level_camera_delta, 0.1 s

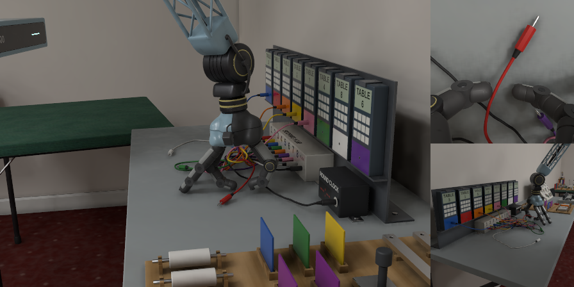R 51 399 1060, 10 100 -3, -96 10 27, 25, tips 0 -25 158, 30 126 155, 0 23 160, -30 128 154. Base. Camera 411, -1 27 96, 100 3 0

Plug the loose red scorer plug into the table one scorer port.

R509478497501500502501t500500500i500498501m500500500r500497502 B500500500
